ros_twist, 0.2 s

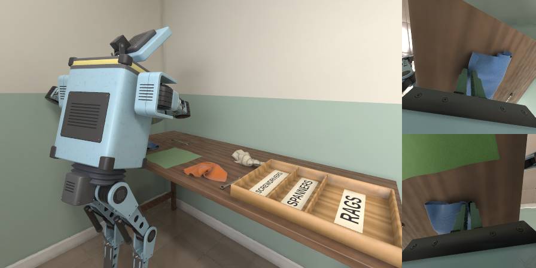R 280 79 869, 24 -7 -97, -92 29 -25, 8. L 344 314 867, 44 -13 -89, 85 -27 46, 10. Base. Camera -687 -756 1246, 90 38 -22, 40 -92 2

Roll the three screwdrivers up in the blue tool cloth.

right_twist: {linear: {x: -0.009, y: 0.005, z: 0.005}, angular: {x: 0.00, y: 0.00, z: 0.00}}
right_gripper: {position: 0.020}
left_twist: {linear: {x: -0.002, y: 0.004, z: 0.004}, angular: {x: 0.00, y: 0.05, z: 0.00}}
left_gripper: {position: 0.020}
cmd_vel: {linear: {x: 0.000, y: 0.000}, angular: {z: 0.00}}
